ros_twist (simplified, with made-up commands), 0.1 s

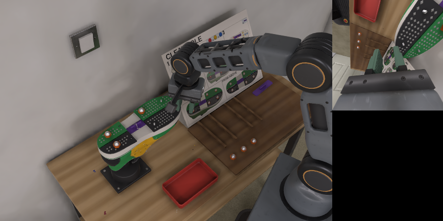R 481 -23 260, 0 0 -100, 97 26 0, 30. Camera 141 633 1118, 34 -54 -77, -85 -52 -1

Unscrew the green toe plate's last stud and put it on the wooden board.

twist: {linear: {x: 0.255, y: 0.116, z: 0.005}, angular: {x: 0.04, y: -0.02, z: -1.84}}
gripper: {position: 0.033}
